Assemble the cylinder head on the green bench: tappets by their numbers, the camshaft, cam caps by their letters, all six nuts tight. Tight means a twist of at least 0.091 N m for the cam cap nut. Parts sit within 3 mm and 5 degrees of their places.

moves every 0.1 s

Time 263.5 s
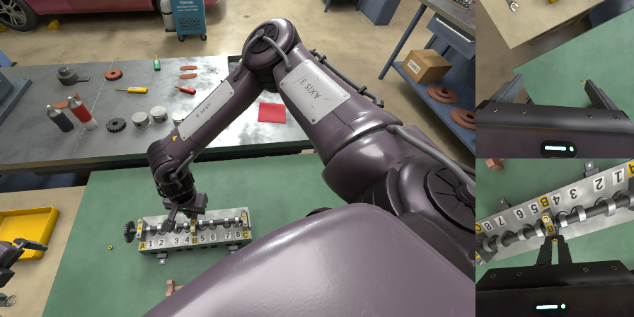C554 R465665314501600500401501513010e516549338 L365654271490599514540491591110e445622219 E464554

hold
hold
R501499499500522501500
R501499499500544501500
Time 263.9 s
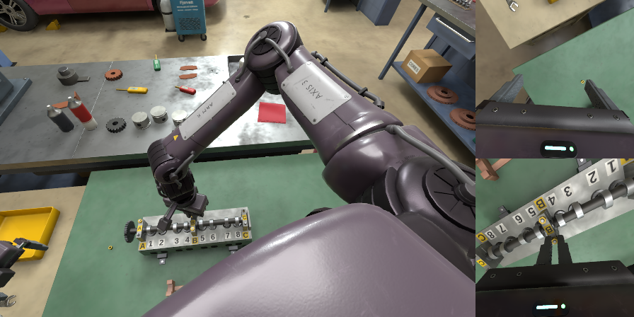C554 R465665314501600500407500536010e517550339 L366654271490599514540491591110e445622219 E464554

R501499499500551500500
R500499499500552500500
R500499500501552500500
R500499500501552500500
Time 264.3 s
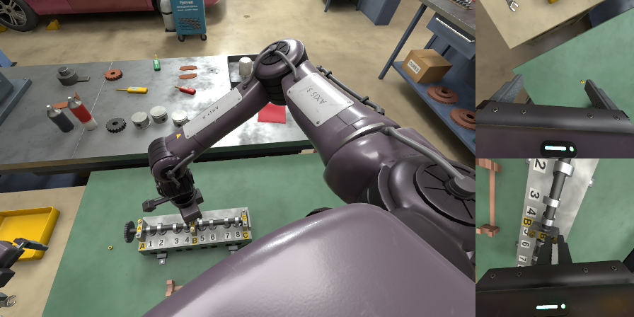C554 R465665313501600500461500592010e521557340 L365654271490599514540491591110e445622219 E464554

R500499500501552501500
R500499500501552501500
R500499500501552500500
R500499500500552500500e504510499
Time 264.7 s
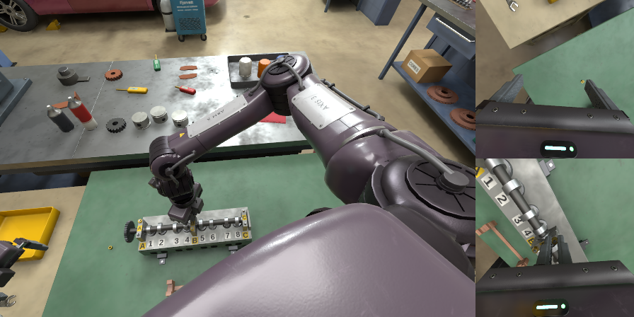C554 R465666313501600500539500592010e525564340 L365654271490599514540491591110e445622219 E464554

R500499500501552500500
R500499501501552500500
R500499501501553500500
R500499501501552500500
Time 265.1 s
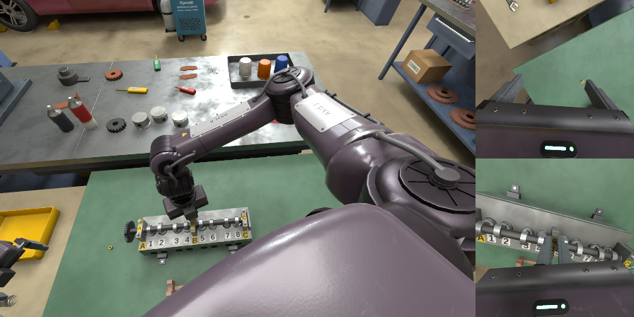C554 R465666313501600500594499535010e527569339 L365654271490599514540491591110e445622219 E464554

R500499501501552500500e502503500
R501499501501552500500e498499500
R501500501501552500500e499500500
R501500501501552500500e498498500
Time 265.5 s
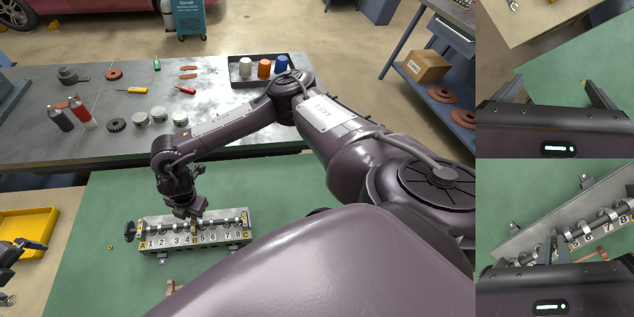C554 R464666314500600499594500466010e528570339 L365654271490599514540491591110e445622219 E464554

R501500501501552500500
R501500501501552500500e498499500
R501500501501552500500
R501500501501552499500e498499500
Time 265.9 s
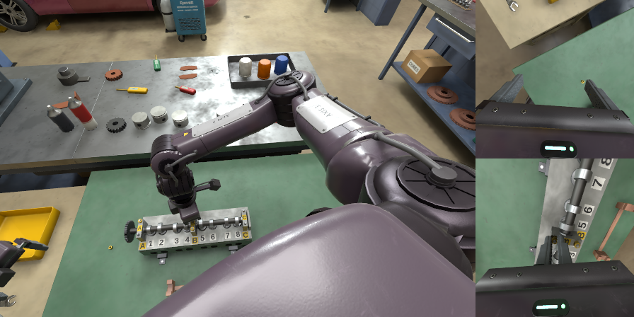C554 R464666314500600500532500405010e528571339 L365654271490599514540491591110e445622219 E464554

R502500501501552499500e497498500
R502500500501552500500e496497500
R502500500500552500500e498498500
R502500500500548500510
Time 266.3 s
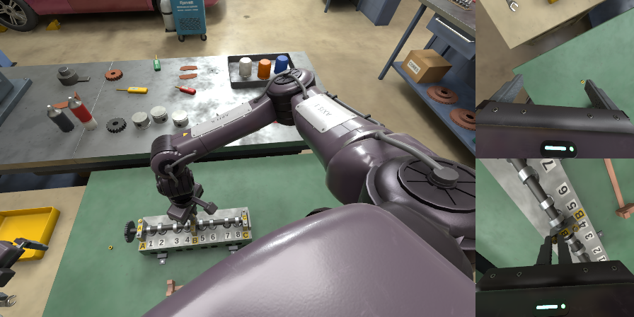C554 R464666314500600500454500411010e528570339 L365654271490599514540491591110e445622219 E464554

R502500500500530500508
hold
hold
R501500500500500500500
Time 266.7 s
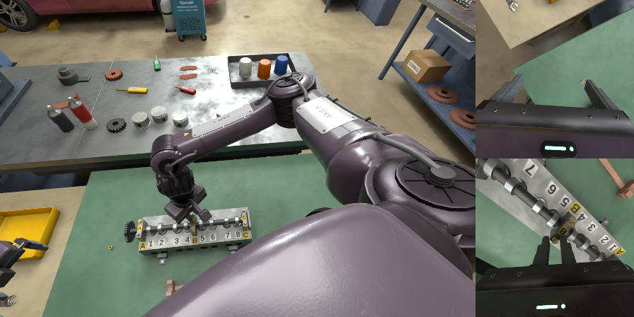C554 R465666314500600500439500421018e529572339 L365654271490599514540491591110e445622219 E464554

R501499499
R501499498500496500500
R501499499500476500500
R501499499500455500500e493489502
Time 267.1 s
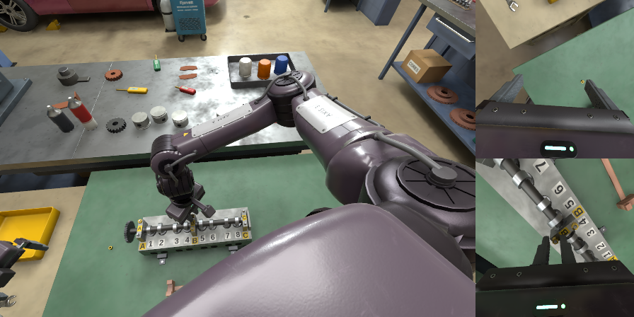C554 R465666314500600500461500408018e528571339 L365654271490599514540491591110e445622219 E464554

R501499499500447500500
R500499499500446500500
R501500500500446500500e492486501
R501500500500446500500
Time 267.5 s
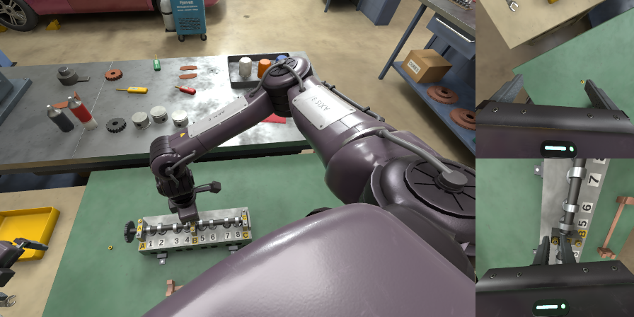C554 R465666314500600500542500409018e525565340 L365654271490599514540491591110e445622219 E464554

R501499499500446500500
R501499499500446500500
R501499500500446500500e492486500
R501499499500446500500
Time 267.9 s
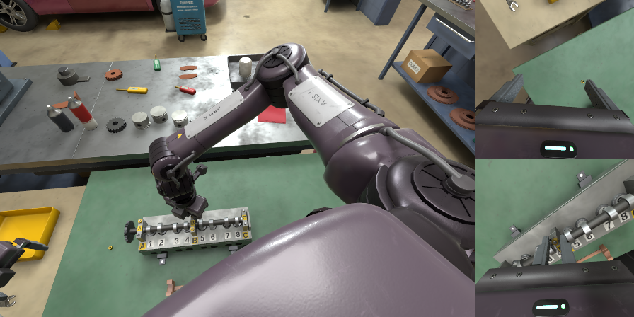C554 R465666314501600500596500470018e522559340 L365654271490599514540491591110e445622219 E464554

R501499499500446500500e488483498
R501500499500446500500
R501499500500445500500
R501499500499446500500e494492498 Le497499501
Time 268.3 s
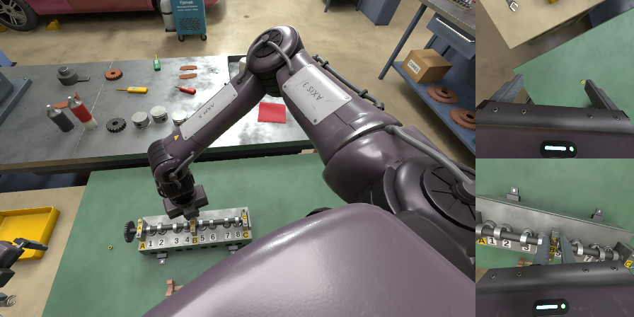C554 R465665314500600500586499551018e518552339 L365654271490599514540491591110e445622219 E464554

R501499499499446500500e496495499 Le497499500
R501500499500446500500e499500500 Le496499500
R500499500500446500500e499501500 Le497499501
R501499500500446500500e500501500 Le498499502
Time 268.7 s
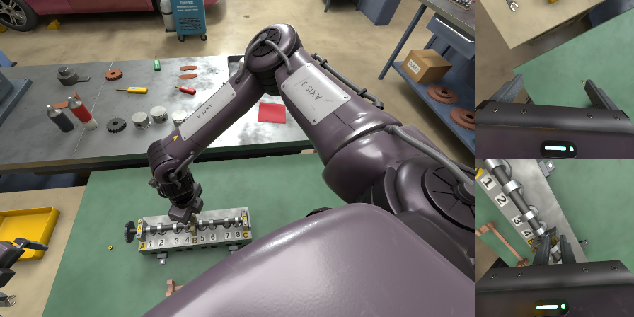C554 R464666314501600500520500598018e517551339 L365654271490599514540491591110e445622219 E464554

R501499499500445501500e500501500 Le498499503
R501500499500449500500e499500500 Le497499503
R501500500500469500500 Le498501497
hold
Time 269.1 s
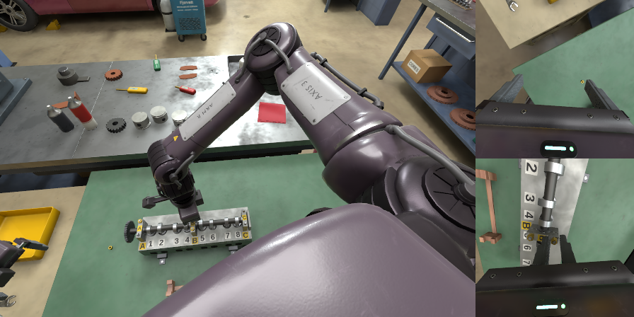C554 R464666314500600500462500593018e517551339 L365654271490599514540491591110e445622219 E464554

R501499499
R501499499500500500483
hold
hold
hold
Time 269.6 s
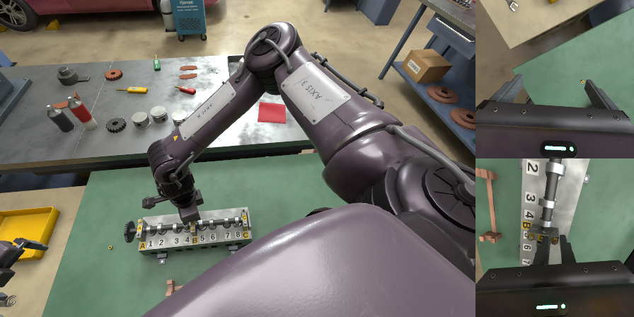C554 R464666314500600500461500592011e517550339 L365654271490599514540491591110e445622219 E464554

hold
hold
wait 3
R501499500500520500500
R501499500500541500500
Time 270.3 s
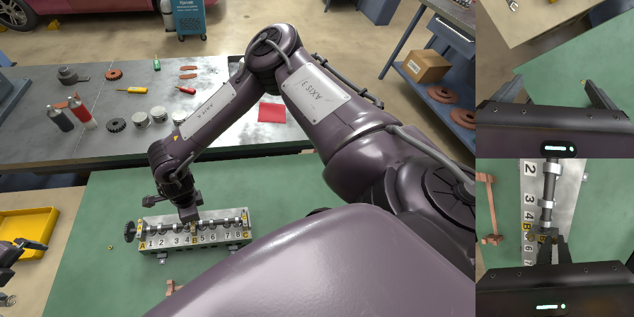C554 R464666314500600500465500594010e518552339 L365654271490599514540491591110e445622219 E464554

R501499500500547500500
R501499500500547500500
R501499500500547500500
R501499500501547500500
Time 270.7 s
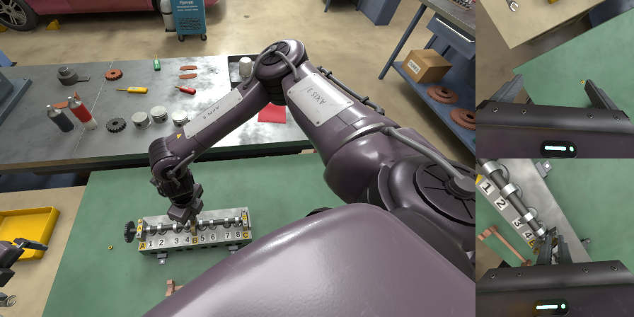C554 R465666314500600500544500590010e522558340 L365654271490599514540491591110e445622219 E464554

R501499500501547500500e504509500
R501499500501547500500
R501499500501547500500
R501499500500546500500
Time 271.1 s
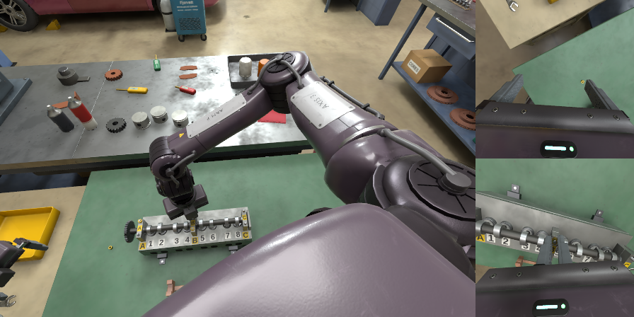C554 R465666314501600500593499538010e525563340 L366654271490599514540491591110e445622219 E464554

R501499500500547500500
R501499500501547500500
R501499500501547500500e502509498
R501499500501546500500
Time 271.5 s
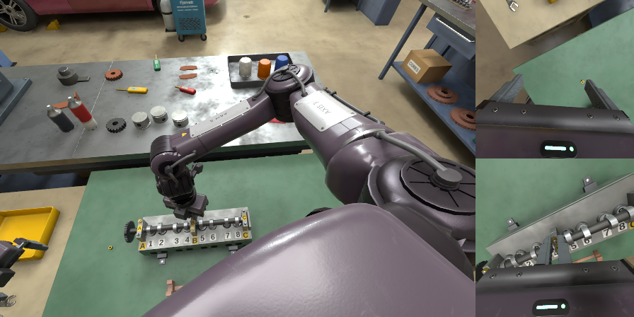C554 R465666314500600500597499476010e527568339 L365654271490599514540491591110e445622219 E464554

R501499500501538500500
R501499500500530500500
R501499500500528500500e499500500
R501499500500527500500e496494501
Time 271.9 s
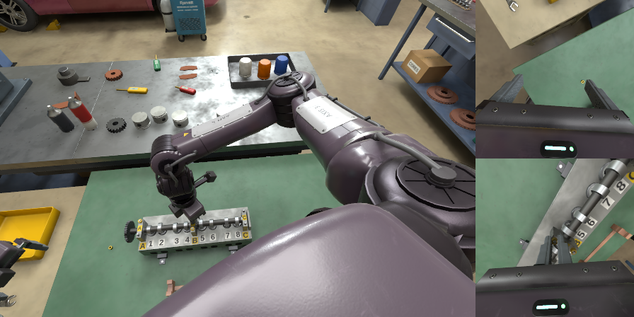C554 R465666314500600500565500424010e528571339 L365654271490599514540491591110e445622219 E464554

R501499500501527500500
R501499500501526500500
R501499500500516500500
hold
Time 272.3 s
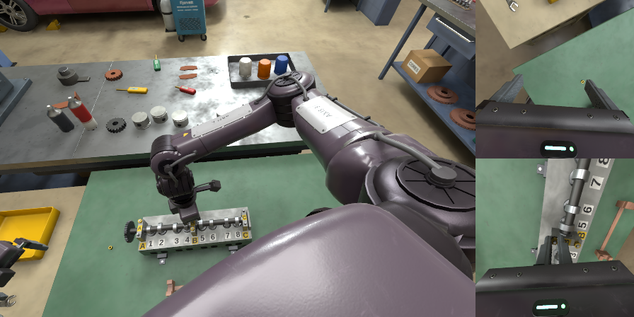C554 R465666314501600500537500407010e528571339 L365654271490599514540491591110e445622219 E464554

hold
R500499500500512500500e498496501
R500499500500522500500e495493501
R500499500501516501500
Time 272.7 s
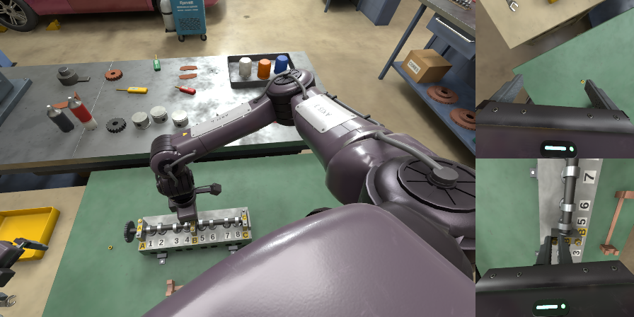C554 R465666314501600500520499402011e527570339 L365654271490599514540491591110e445622219 E464554

hold
hold
R500499500500500500511
hold
hold
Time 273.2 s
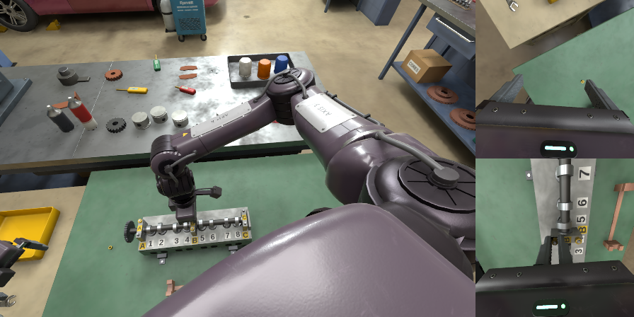C554 R465666314501600500516500401011e528570339 L365654271490599514540491591110e445622219 E464554

hold
R501500499500500500500
hold
R501498498
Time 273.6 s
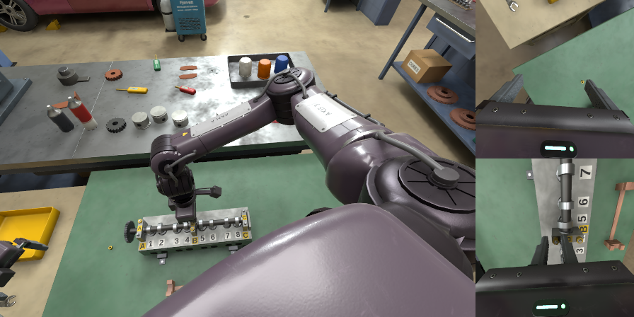C554 R465666314501600500515500401022e528570339 L365654271490599514540491591110e445622219 E464554

R502491499e500493502
R505483501500498501500e503486504
R517479507500494501500e517481507
R530479514500489500500e529475509
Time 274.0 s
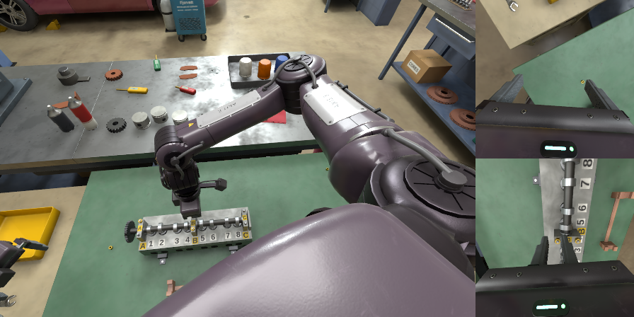C554 R470659316500600500522500402022e532564341 L366654271490599514540491591110e445622219 E464554

R542485519500485500500e538475507
R548494522500483500500e545481503
R549499523500483500500
R549501523500483500500
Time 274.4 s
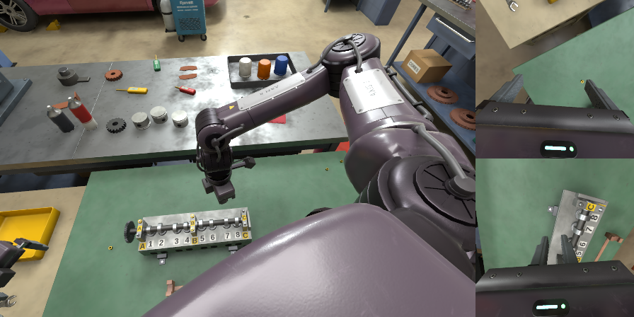C554 R490656327499600500546500411022e551556343 L365654271490599514540491591110e445622219 E464554

R549503523500482500500
R549504523500482499500
R548505522500482499500
R548506522500482500500
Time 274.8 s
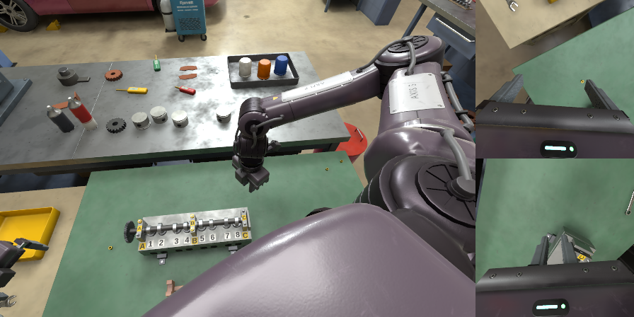C554 R511659337500600500568500427022e574554337 L365654271490599514540491591110e444622219 E464554

R548507522500482500500
R548507522501482500500
R548508523501482500500
R548509522500482500500
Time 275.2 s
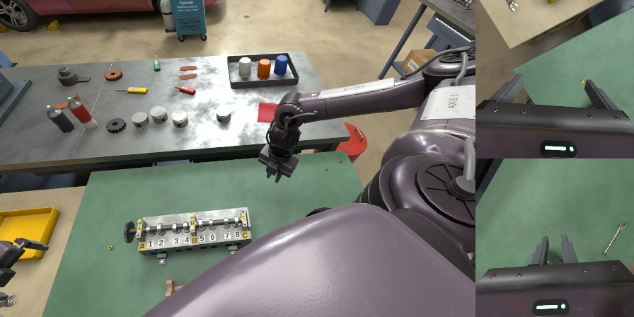C554 R532662348500600500586500448022e590553327 L365654271490599514540491591110e444622219 E464554

R547509522500482500500
R547509522501482499500
R546509522501482499500
R547510522500483500500
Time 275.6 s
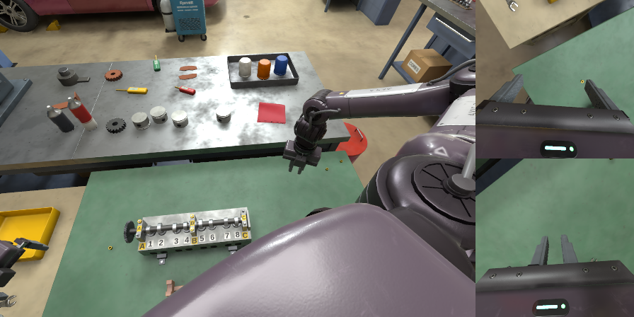C554 R553667359500600500596500473022e598553320 L365654271490599514540491591110e444622219 E464554

R547511521500483500500
R546511522501482500500
R546511522501482500500
R546511521500483500500
